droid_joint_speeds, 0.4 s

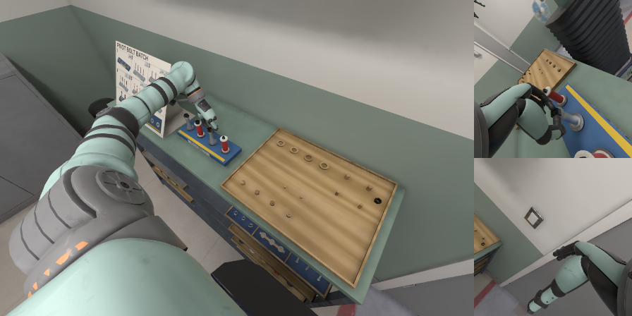R joints 104 99 -51 105 140 -117 75, 407 -351 507, 0 0 -100, 100 0 0, 81, tips 13 -10 103, 18 89 104, 3 90 105. L joints 32 69 -19 59 147 -118 -64, 431 496 90, 1 0 -100, 2 100 0, 6, tips 15 -25 90, 15 -51 92, 6 -37 53. Torso joints 278. Base. Head 40 47. Camera 101 52 581, 45 44 -78, 64 -76 -6

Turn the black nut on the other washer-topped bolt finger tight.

[-0.01, 0.00, 0.00, -0.01, -0.01, 0.01, -0.01, 0.00, 0.000, 0.000, 0.000, 0.000, 0.000, 0.000, 0.000, 0.000, 0.000, 0.01, -0.01, 0.00, -0.01, 0.00, -0.01, 0.00, 1.00, 0.000, 0.000, 0.000, 0.000, 0.000, 0.000, 0.000, 0.000, 0.000, 0.000, 0.000, 0.000, 0.000, 0.00, 0.00]
